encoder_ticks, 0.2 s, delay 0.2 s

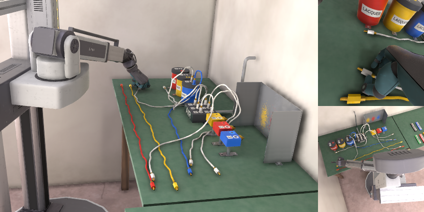R joints -76 73 170 -28 -59 99, 276 668 801, -16 28 -95, 98 -8 -19, 7, tips 18 28 105, 19 66 105, 7 34 79, -8 29 71, -18 32 62. Torso joints 696. Base. Camera 611 -1306 1518, -10 92 -38, 99 13 5
1180,2882,170,1724,1379,3175,7,18,28,105,19,66,105,7,34,79,-8,29,71,-18,32,62,696,0,0,2048

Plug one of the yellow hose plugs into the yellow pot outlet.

1181,2887,169,1727,1377,3166,8,17,28,104,18,67,105,6,36,86,-8,31,77,-18,32,68,696,0,0,2048
